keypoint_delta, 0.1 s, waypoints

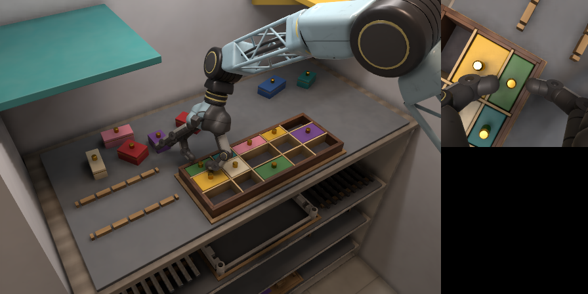R -58 726 734, -25 88 -39, -86 -2 51, 35, tips 0 -33 158, 30 122 159, 0 26 160, -30 122 159. Camera 793, 0 67 74, 100 0 0

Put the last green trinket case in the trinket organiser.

R499489509494500502502500498t500500500i500501498m500499500r500502498
